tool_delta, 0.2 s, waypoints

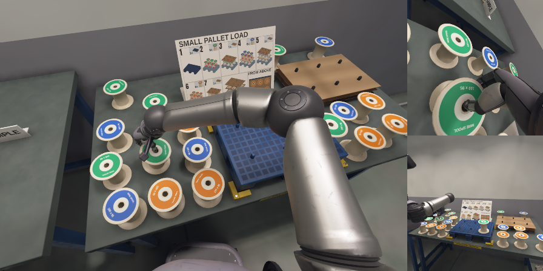R -182 532 318, 10 99 -4, -87 10 49, 18, tips 12 17 104, 18 50 104, 3 45 104, -10 45 102. Base. Camera 634, 0 82 57, 100 0 0

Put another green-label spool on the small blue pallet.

R497492450500499500485t501514498i500493498m500496499r500500500 B499500500
